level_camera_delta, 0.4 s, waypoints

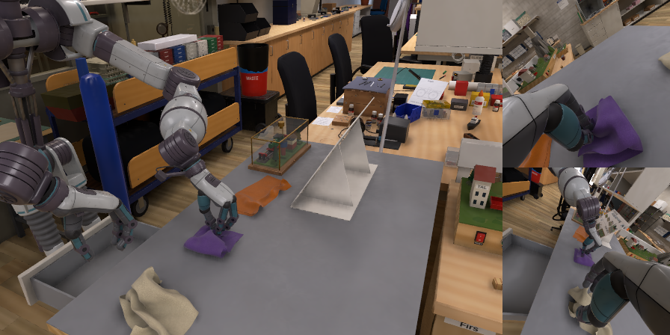R -331 494 663, 0 100 0, 73 0 68, 42, tips 22 27 153, 30 89 155, 6 90 154. L -112 624 905, 0 100 0, -93 -1 37, 0, tips 21 -43 154, 30 -61 154, 6 -62 154. Base. Camera 1506, -1 44 90, 100 3 0

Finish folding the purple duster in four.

R500500500500500500499t500500500m500499499 L499504501t502480494i499512495m501503498 B500500500
